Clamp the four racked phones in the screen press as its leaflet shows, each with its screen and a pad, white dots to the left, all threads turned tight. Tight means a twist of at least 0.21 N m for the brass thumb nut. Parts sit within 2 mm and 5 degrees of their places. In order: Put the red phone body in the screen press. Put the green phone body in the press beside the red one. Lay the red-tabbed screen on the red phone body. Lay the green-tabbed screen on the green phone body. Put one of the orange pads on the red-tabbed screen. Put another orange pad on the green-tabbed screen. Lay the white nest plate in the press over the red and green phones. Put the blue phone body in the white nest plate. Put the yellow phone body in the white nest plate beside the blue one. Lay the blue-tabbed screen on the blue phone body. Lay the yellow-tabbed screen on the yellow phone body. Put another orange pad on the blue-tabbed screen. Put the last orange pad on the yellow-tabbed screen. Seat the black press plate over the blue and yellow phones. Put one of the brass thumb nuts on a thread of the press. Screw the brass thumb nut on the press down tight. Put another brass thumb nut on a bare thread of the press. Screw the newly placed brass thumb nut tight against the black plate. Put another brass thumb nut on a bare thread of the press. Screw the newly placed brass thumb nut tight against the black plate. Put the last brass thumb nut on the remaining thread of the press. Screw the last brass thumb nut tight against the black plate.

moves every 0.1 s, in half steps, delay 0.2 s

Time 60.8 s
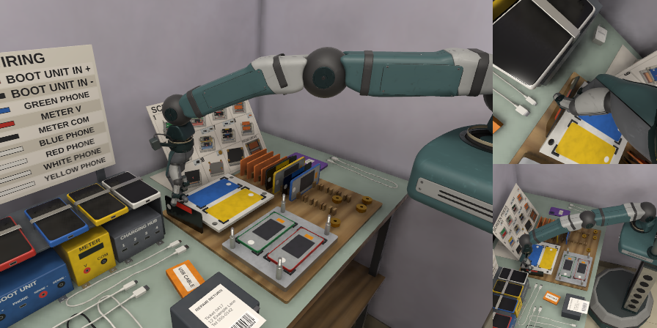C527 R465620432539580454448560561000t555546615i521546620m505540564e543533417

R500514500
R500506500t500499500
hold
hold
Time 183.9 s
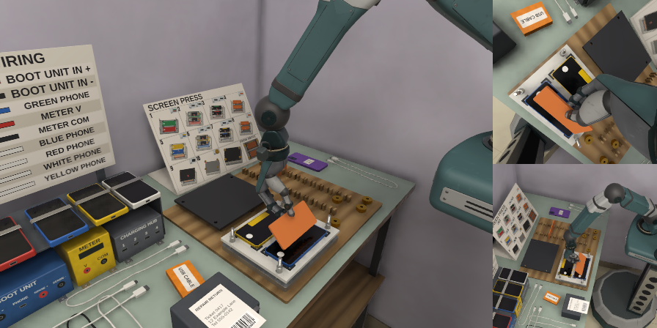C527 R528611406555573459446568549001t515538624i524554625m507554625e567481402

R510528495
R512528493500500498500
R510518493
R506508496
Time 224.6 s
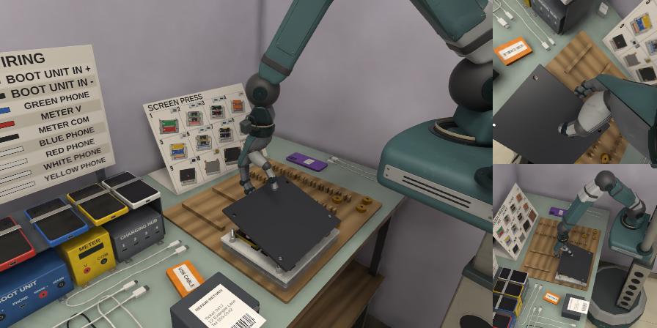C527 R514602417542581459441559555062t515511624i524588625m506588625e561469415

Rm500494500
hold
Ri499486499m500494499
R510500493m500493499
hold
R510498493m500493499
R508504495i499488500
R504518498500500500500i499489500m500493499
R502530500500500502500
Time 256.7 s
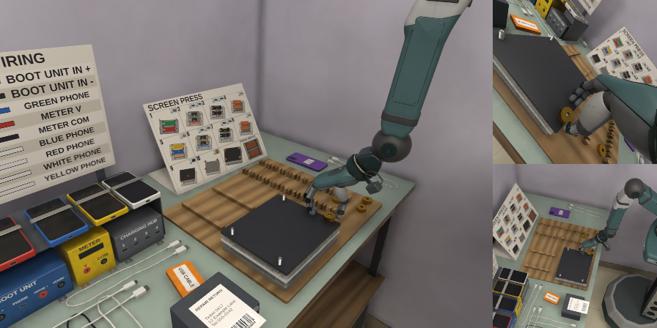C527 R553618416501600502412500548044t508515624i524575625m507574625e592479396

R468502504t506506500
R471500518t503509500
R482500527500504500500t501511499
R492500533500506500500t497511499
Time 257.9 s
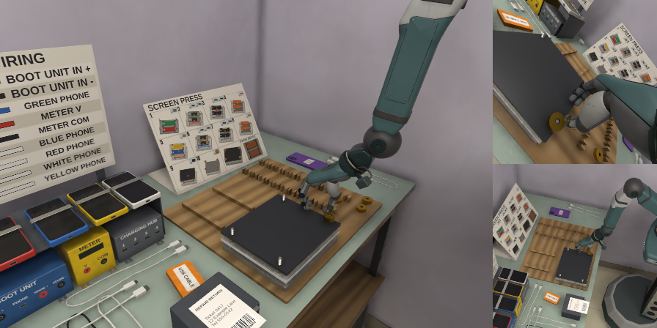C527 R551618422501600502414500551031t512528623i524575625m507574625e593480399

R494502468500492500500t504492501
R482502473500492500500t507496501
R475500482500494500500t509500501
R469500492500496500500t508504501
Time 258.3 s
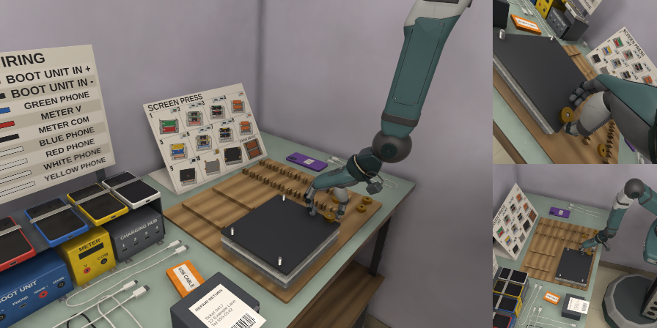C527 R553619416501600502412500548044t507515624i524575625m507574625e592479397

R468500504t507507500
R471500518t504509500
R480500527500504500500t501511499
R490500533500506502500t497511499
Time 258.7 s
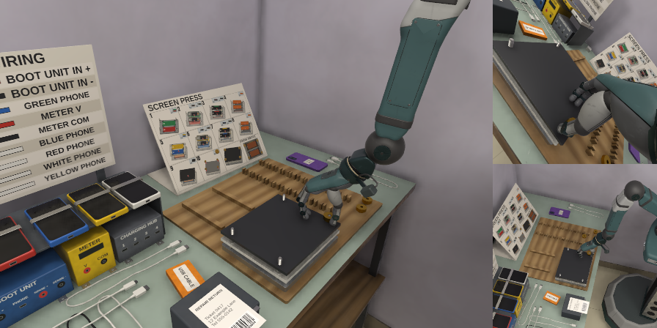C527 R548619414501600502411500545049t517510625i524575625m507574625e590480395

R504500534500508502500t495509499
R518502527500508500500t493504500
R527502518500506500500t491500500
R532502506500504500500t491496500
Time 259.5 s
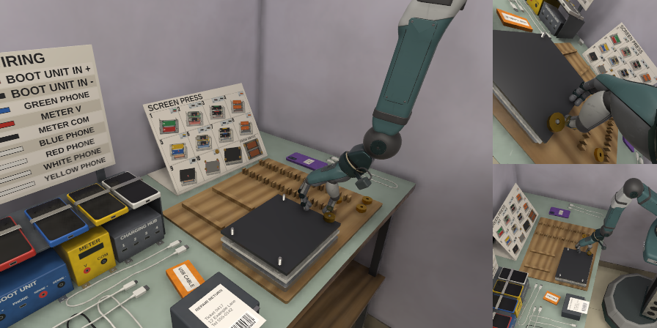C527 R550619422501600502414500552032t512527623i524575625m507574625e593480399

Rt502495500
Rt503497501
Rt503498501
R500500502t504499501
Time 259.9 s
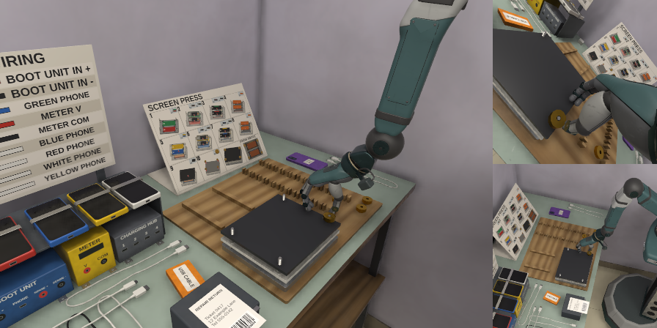C527 R551619422501600502414500552042t511517624i524575625m507574625e593480399

Rt504500500
Rt505501500
Rt505502500
hold
R502500498t505502500
R509500489t506503500
R515500481500498500500
R510500471500496500500t507501500
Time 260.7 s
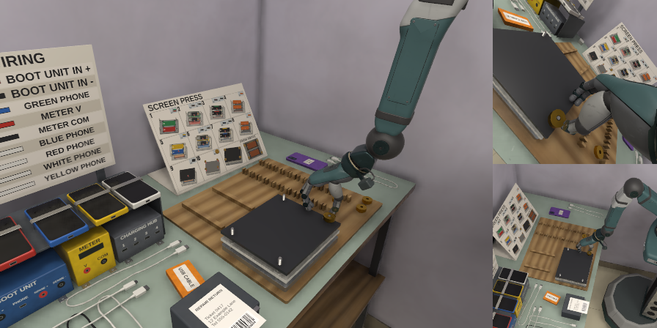C527 R551619421501600502414500551041t513518624i524575625m507574625e593480399

R502500468500494500500t509500500
R496500478
Rt509505500
R498500502500500500500
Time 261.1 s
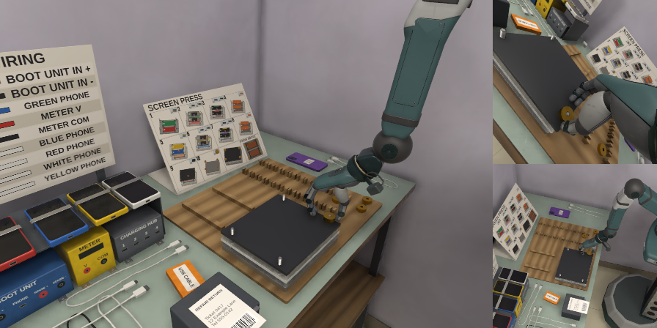C527 R553619416501600502412500548043t515516624i524575625m507574625e592479397

Rt503506500
Rt501507500
R496500500
R489500493500498500500t500507499
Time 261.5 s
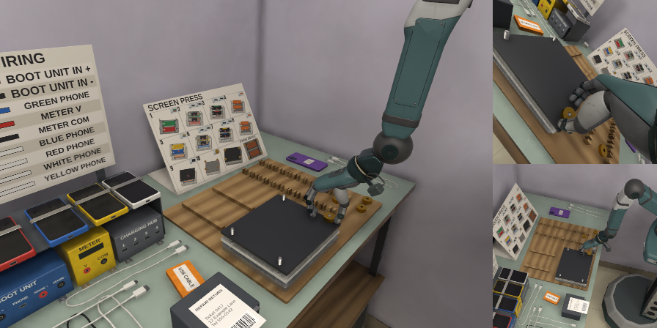C527 R553619415501600502412500548043t519516625i524575625m507574625e592479397

R479500487500494500500t499508499
R471500490t499508499
R468500498500496500500t498508499
R471500510t498509499
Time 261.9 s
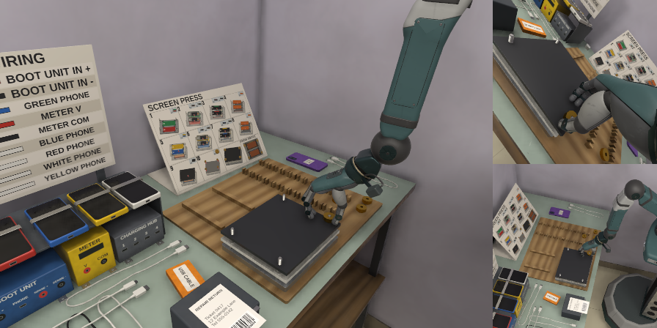C527 R551619413501600502411500546042t518517625i524575625m507574625e591479395

R475498520500502502500t497508499
R484498527500504502500t495506499
R494500530500506500500t493503499
R506500530500506500500t493500499
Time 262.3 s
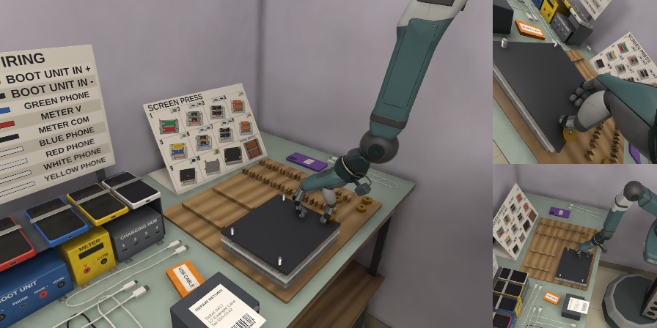C527 R545619416501600502411500546035t520524624i524575625m507574625e590480395

R516500525500506500500t495497500
R523500518500506500500t500495500
R527500510500506500500t501494501
R520500505t502493501
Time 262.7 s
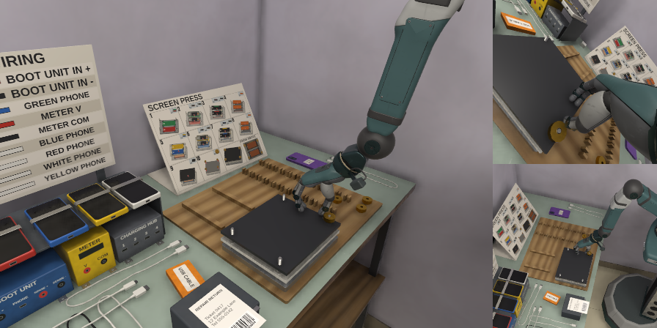C527 R547619421501600502413500550034t513525623i524575625m507574625e591481398

Rt502492501
Rt502492501
Rt503492501
Rt503492501
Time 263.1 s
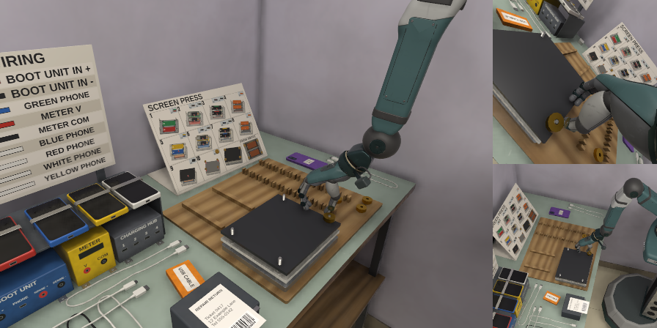C527 R550619422501600502414500551036t513523624i524575625m507574625e593480399

Rt504492501
R506502498t504492501
R514502493
R519500487t504492501
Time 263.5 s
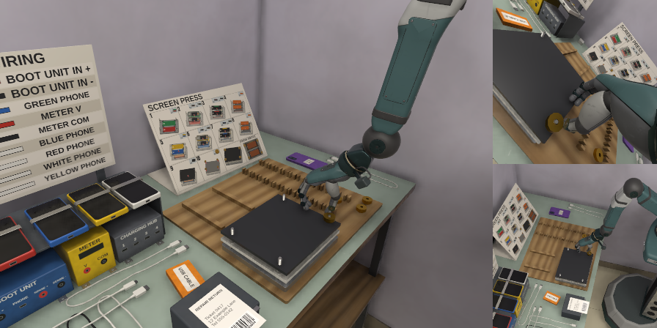C527 R550619422501600502414500551039t514521624i524575625m507574625e593480399

R519500483t505492501
R513500485
R505502492500500500500t506496500
Rt504501500
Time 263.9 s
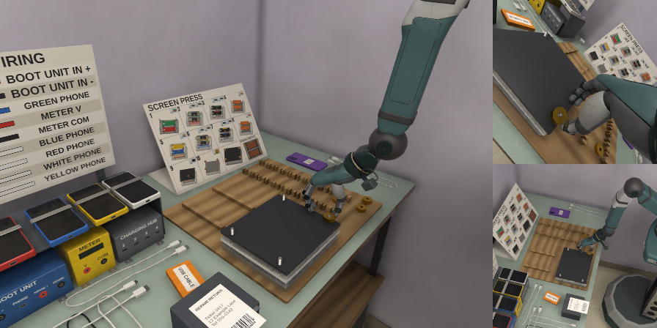C527 R553619420501600502414500551044t513515625i524575625m507574625e593480399

Rt502503500
Rt501505500
Rt500506500
R500500496500498500500t500507500
R501500488t500507499
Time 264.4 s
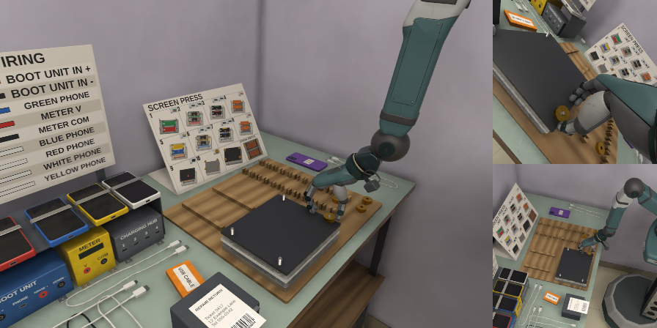C527 R553619419501600502414500551046t518513625i524575625m507574625e593480398

R499500482500496500500t500508499
R493500478500494500500
R491498483t503506499
R493498490t505506500
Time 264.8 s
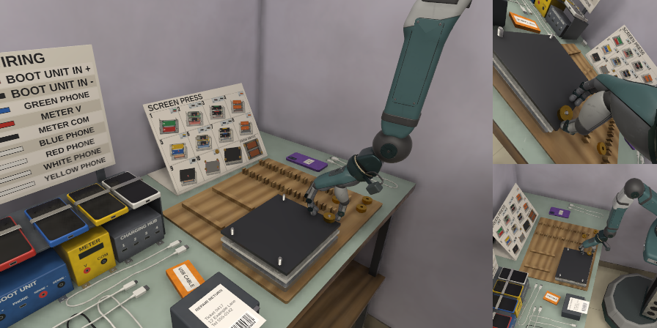C527 R554619417501600502413500549042t513517624i524575625m507574625e592479398

Rt507507500
Rt508508500
Rt509509499
R502498500
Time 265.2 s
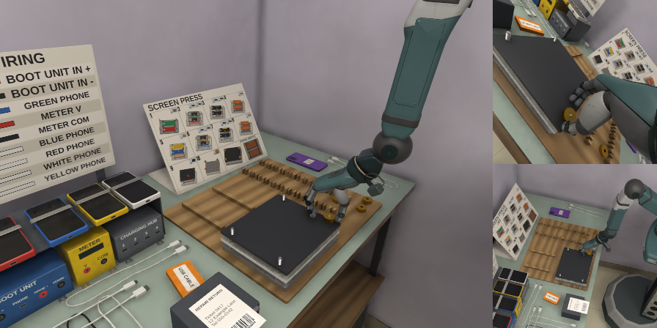C527 R553619415501600502412500548043t511517624i524575625m507574625e592479396

R512492501t510509499
R516482501504496500500t509509499
R512472499512486497500
R504476496522470494500t500502500
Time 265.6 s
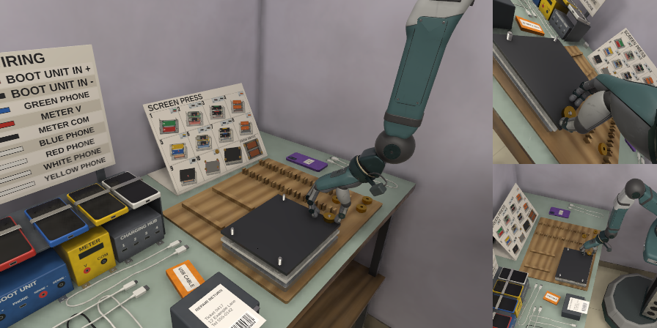C527 R554618415501600502412500548038t520522624i524575625m507574625e592479396

R501488490534452492500t495496500
R501498488541444489500t494494501
R501502488541446491500
R501512492532460492500
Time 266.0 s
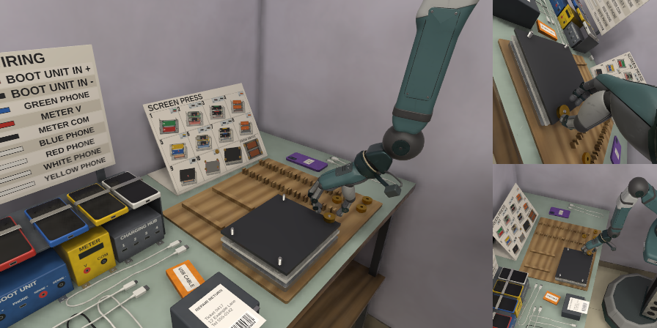C527 R556614414503598522403498523036t519524624i524575625m507574625e595475394

R502528496520476495500
R500532498t499499500
hold
R500504498
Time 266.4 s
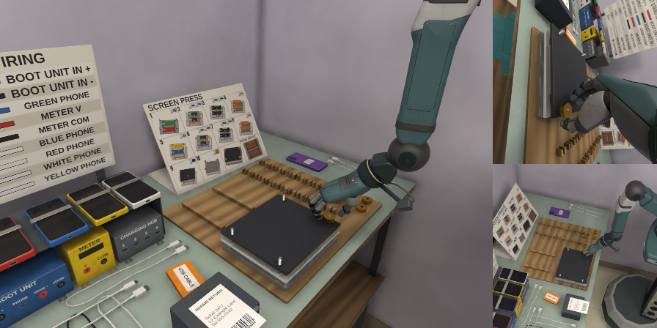C527 R556617414499591541400500498039t516520625i524575625m507574625e591479393

R502502498500500500500
R500502500
R500500500t500505500i500496500m499496500
hold
Rt500505500i500496500m500496500
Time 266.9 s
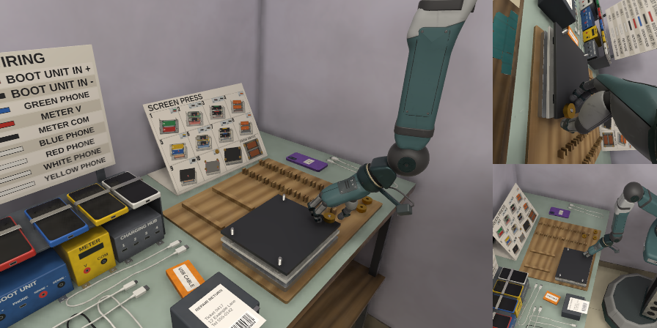C527 R556619413499591541400500498040t515519624i524574625m507574625e589481394

Rt500505500i500496500m500496500
Rt500504500m500496500
Rt500504500i500496500m500496500
Rt500499500i500496501m500496501
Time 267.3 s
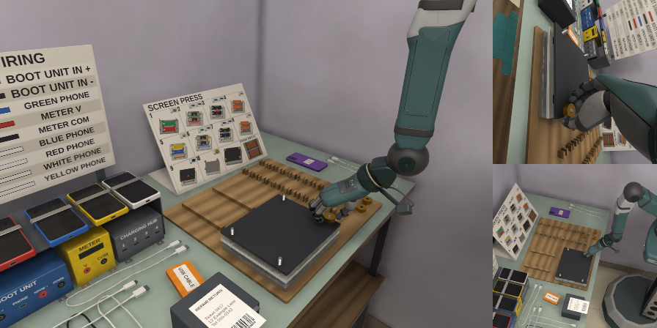C527 R556619413499591541400500498029t515525624i524570625m506569625e589481394

Ri500496500m500501500
Ri500498500m500501500
Rt501513497i499495498m500494498
Rt502525493i499490497m500488496
Rt502528491i498488496m499487495
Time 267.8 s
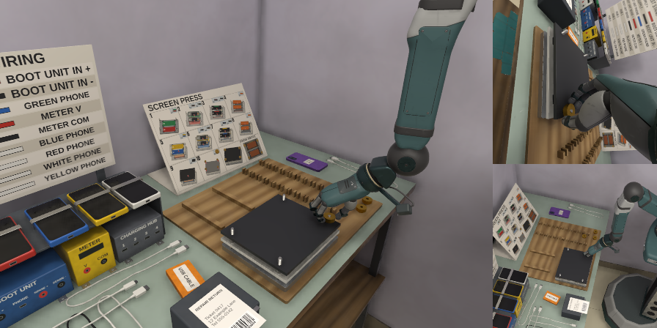C527 R555618413499591541400500498026t515526625i524566625m506567625e589481394

Rt502521493i499490497m499490496
R500500502498502500500
hold
R500500502500500500500
hold
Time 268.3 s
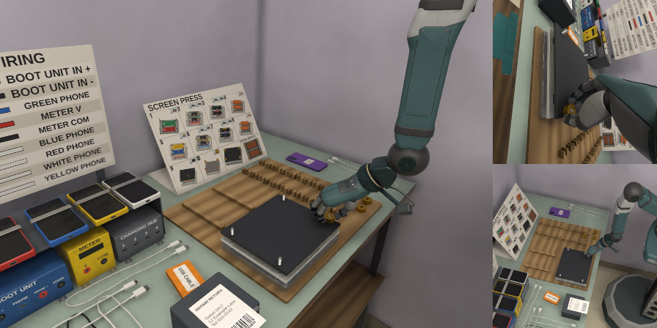C527 R556619413499591541400500498021t515529624i524564625m506565625e589481394

R500502502498502500500
R498500504490510501500
R498500506480522501500t502522493i498490497m500489496
R499500508470536504500t502525491i498489496m500487495
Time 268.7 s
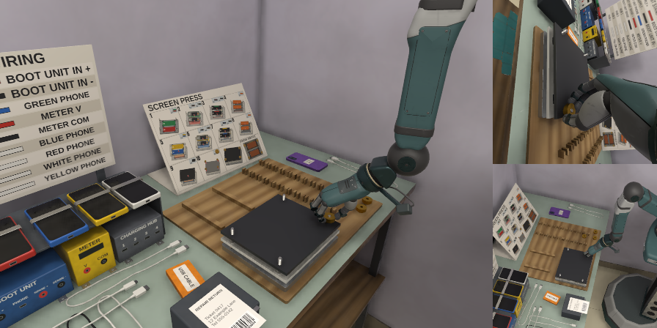C527 R556619413499592540400500499021t515529624i524564625m506565625e589481394

R499498510464546506500t503528489i497488496m500486494
R501498512463552509500t505530488i497487496m499485494
R503500512463556513500
R503500510465556516500
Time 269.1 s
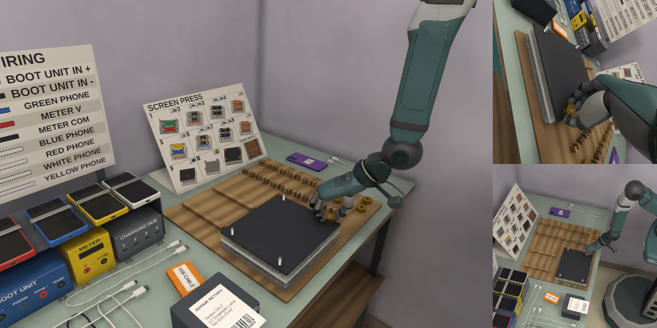C527 R555619413504598522402499522021t513529624i524563625m507565625e591479395

R505500512467556520500
R507500512470556524500
R509500509470556526500t510529489i498486495
R509502507474550528500
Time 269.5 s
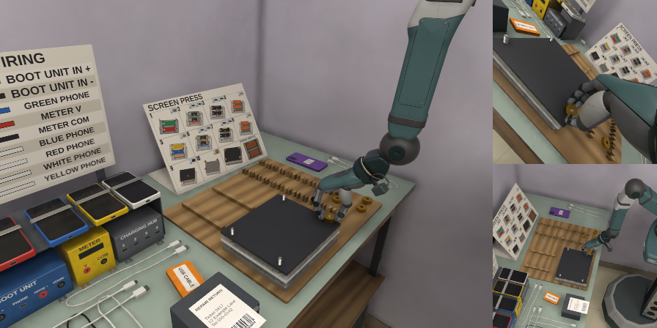C527 R556619414497600496418500557019t510530624i524564625m506565625e593479397

R508502505480542525500t513528489
R506502506487528519500
R504502504493514511500
Rt515528489i496486495
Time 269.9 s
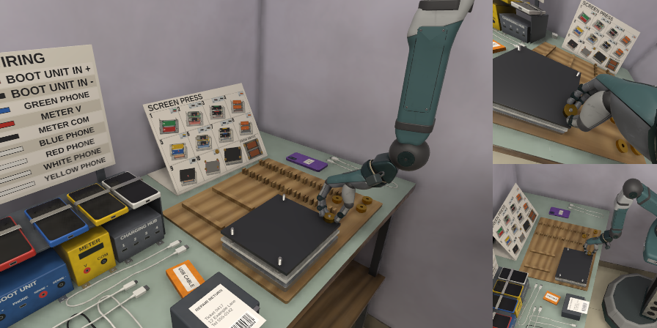C527 R556618414474595482443500582018t508531623i525563625m506564625e592482400

R500502504
Rt517528489
Rt509515496i499493497m500493497
Rt500501500i501500500m500499500
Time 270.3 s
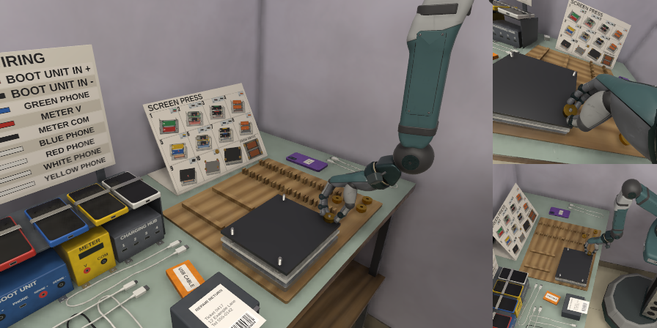C527 R556618414469593481448500585018t508531623i524564625m506564625e591483401

Rt500498500i501502500m500502500
Rt500496500i500504500m500504500
R500500502500500500500t503493500i500507500m500507500
Rt506493500i499506500
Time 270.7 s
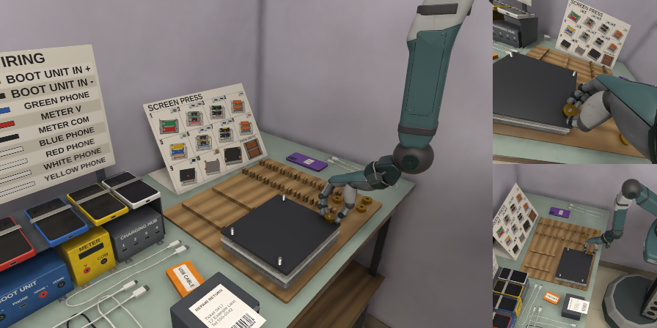C527 R556618414469593481448500586021t507529623i525565625m506565625e591483401

Rt506496501i499503500m500503500
Rt504499501
hold
R500502500500498498500t501501500
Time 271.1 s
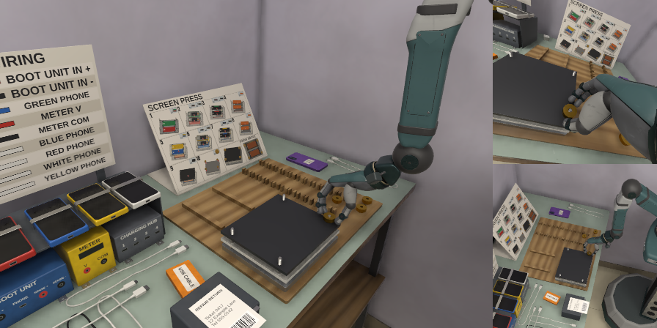C527 R556618415469593481448500586035t513522624i524571625m506572625e592483401

R500500500505490492500
R496498498513476483500t501500500
R494498496522458474500
R492498495532440468500
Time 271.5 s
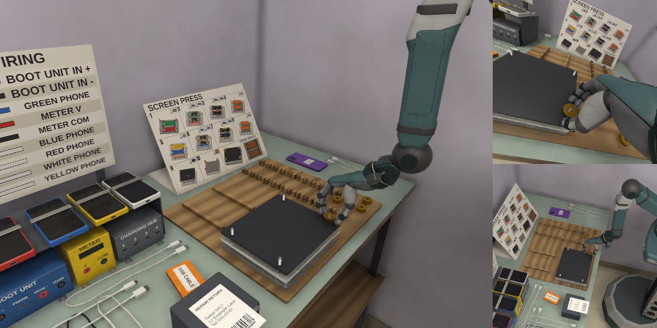C527 R556619415472594482446500584034t514522624i524571625m506572625e592482400

R491498493540430467500
R493498490544426471500
R497500488547426477500
R499502488549430483500
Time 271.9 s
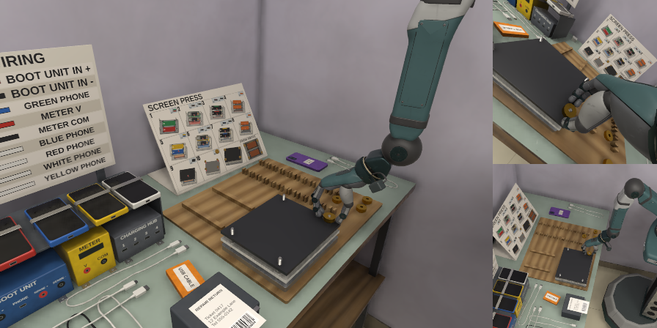C527 R556619414496600497418499557034t515522624i524571625m506572625e593479397

R499504490543442489500
R501504492536456494500
R500502496524472498500
R500500496512486499500
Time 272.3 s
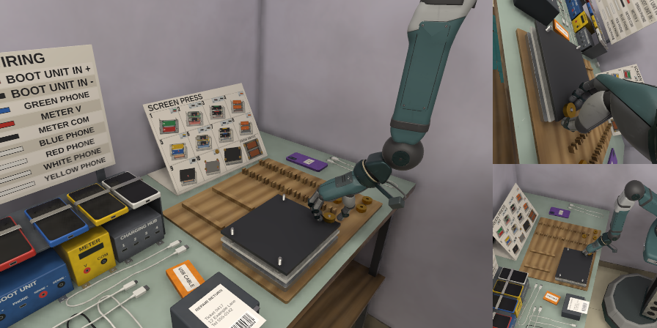C527 R556619414503595531401499511034t515522624i524571625m506572625e590480394

hold
hold
hold
Rt500505500i500496500m500496500
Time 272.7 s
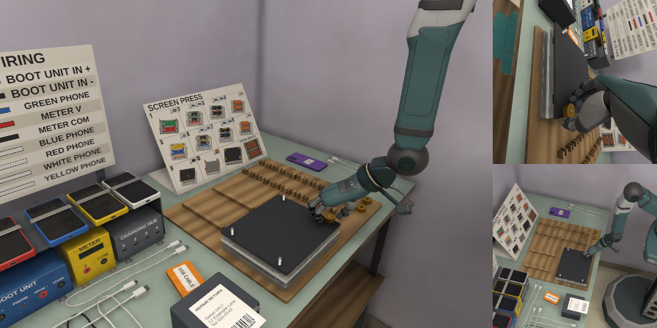C527 R555619413499591541400500497034t515522624i524571625m506572625e589481394

hold
Ri500496500m500496500
Rt500499500i500496500m500496500
Ri500496500m500496500
Ri500496500m500496500
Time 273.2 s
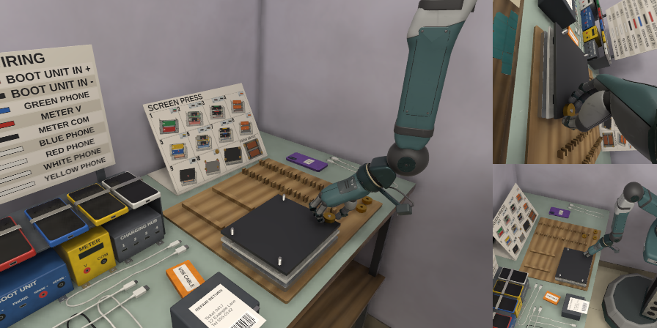C527 R555619413499591541400500498026t515525624i524566625m506567625e589481394

Ri500501500m500495500
Rt501506499i499498499m500498499
Rt502518496i499493498m500493497
Rt503528491i498487496m499488494
Rt503530489i498486495m499486493
R502500500498502500500i498485495m499485494
Rt504529489m499486494
R500500500500500500500
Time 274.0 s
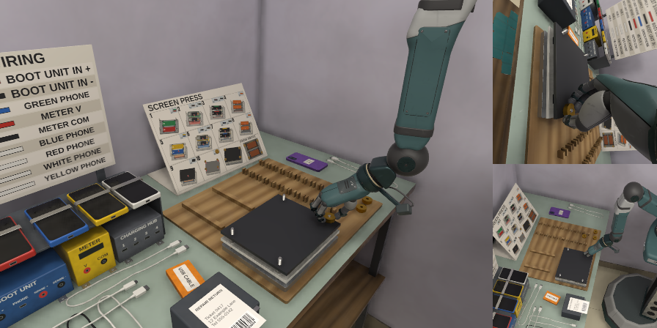C527 R555619413499591541400500498021t514528624i524564625m506563624e589481394

R500500502494508500500
R500498506480524501500
R499498508468538502500
R499498510462548507500
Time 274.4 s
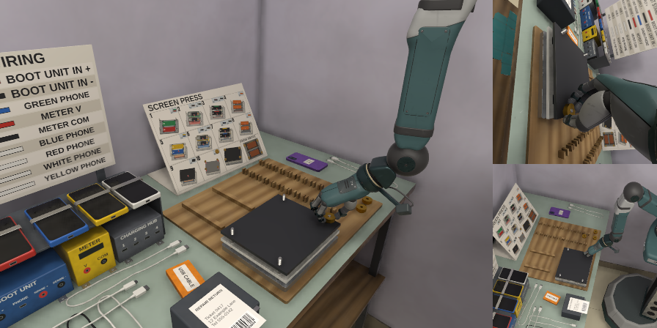C527 R555619413500592539400499500020t514528624i524563625m505563624e589481394

R501498512463554511500
R503498512463556513500t509530489
R505498512465556516500
R507500512467556520500t511530489
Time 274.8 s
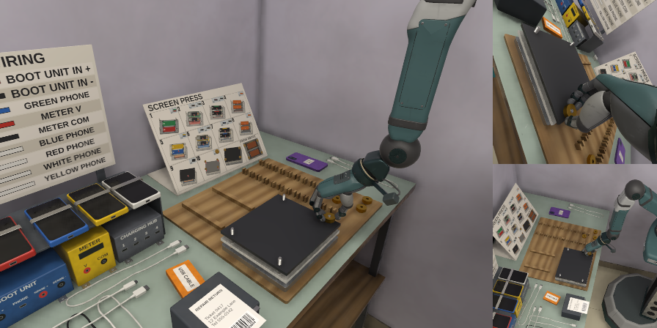C527 R555619413504599514405499531020t510528624i524562624m505564624e592479395

R509502511469556522500
R511502511472554526500
R511502509474550528500t513528489
R511502509480542525500
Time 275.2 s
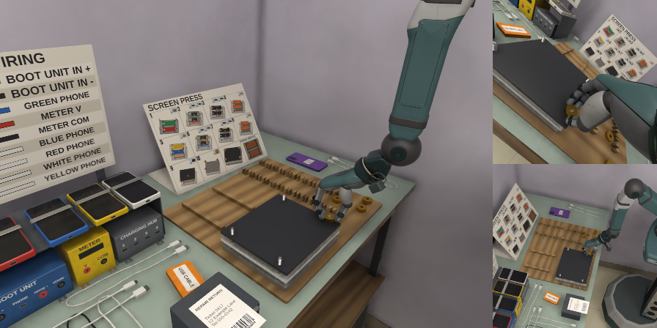C527 R555619414492599491424500565018t509529623i525561624m505564625e592479397

R511502509485530519500t515527490i496487495m500484494
R509502507493516511500
Rt516528489i496485494
hold
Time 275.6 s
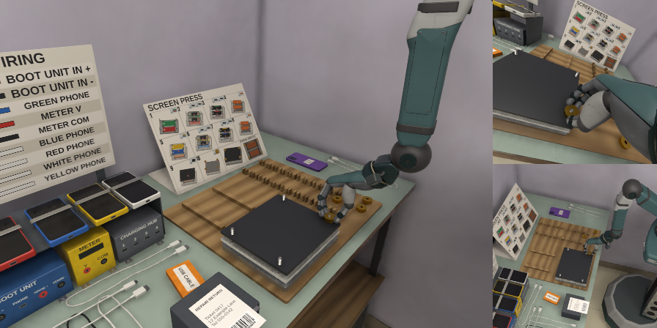C527 R556618414471594482446500584018t508530623i525562625m505564625e592482400

hold
Rt509515496i498493498m500492497
Rt499500500i500501500m500500499
Rt500498500i500503500m500502500
Rt500496500i500504500m500504500
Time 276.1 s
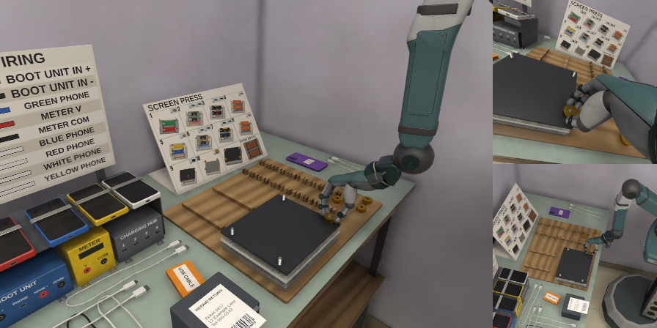C527 R556618414468593482448499585018t509529623i525562625m505563625e591483401

Rt503493500i500507500m500507500
Rt505494500i499508500m501506500
Rt505497501i499505501
Rt504500501
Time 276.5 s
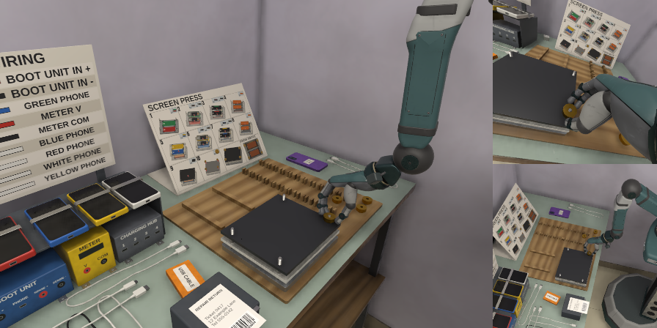C527 R556619415469593482448500586030t510523623i525568625m505569625e591483401

hold
R500500500500498498500
R498500500505490492500
R496498498513476483500
